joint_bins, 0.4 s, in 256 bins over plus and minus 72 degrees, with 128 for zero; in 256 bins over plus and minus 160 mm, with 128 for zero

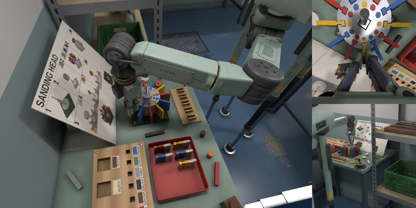R joints -33 99 83 80 82 99 123, 806 -76 882, 0 0 -100, -15 99 0, 7. Torso joints 587. Base. Camera 939 286 1392, -34 -51 -79, -83 56 0

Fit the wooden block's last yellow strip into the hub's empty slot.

128 128 128 128 128 128 128 47 128 128 128 128
